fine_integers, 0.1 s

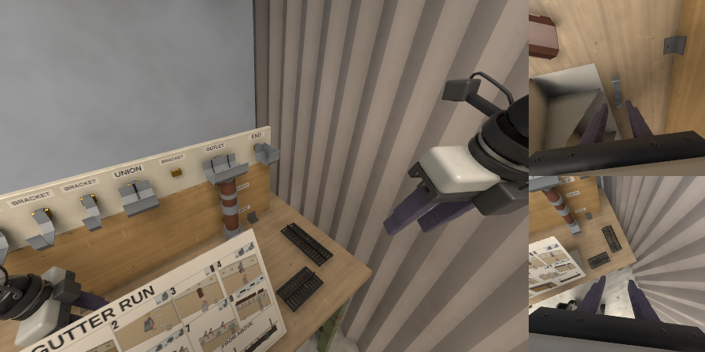R 386 -278 396, 35 0 -94, -1 -100 0, 52. L 431 317 108, 17 -37 -92, 90 44 -1, 42. Base. Camera 159 -10 657, 83 -9 -54, -11 -99 0
38589,-27782,39568,30910,-89,5506,5152,43088,31668,10839,14697,23584,-3249,4153,0,0,0

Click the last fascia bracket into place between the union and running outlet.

38607,-27793,39552,30910,-87,5504,5152,43418,31120,9133,14895,23411,-3116,4153,-1,-9,-5
